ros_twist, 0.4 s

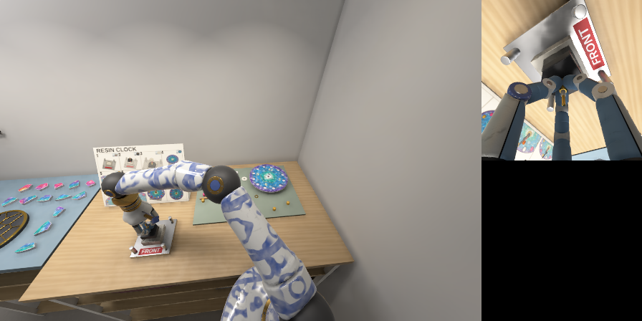R 383 475 95, 0 0 -100, -50 86 0, 3, tips 0 -8 146, 9 5 146, -10 6 146. Base. Camera 25 143 705, 77 -8 -64, -10 -99 0

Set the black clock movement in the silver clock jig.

twist: {linear: {x: 0.000, y: -0.011, z: -0.020}, angular: {x: 0.18, y: -0.11, z: -0.08}}
gripper: {position: 0.005}
thumb: {thumb_x: 0.000, thumb_y: 0.000, thumb_z: 0.000}
index: {index_x: 0.000, index_y: 0.000, index_z: 0.000}
middle: {middle_x: 0.000, middle_y: 0.000, middle_z: 0.000}
cmd_vel: {linear: {x: 0.000, y: 0.000}, angular: {z: 0.000}}
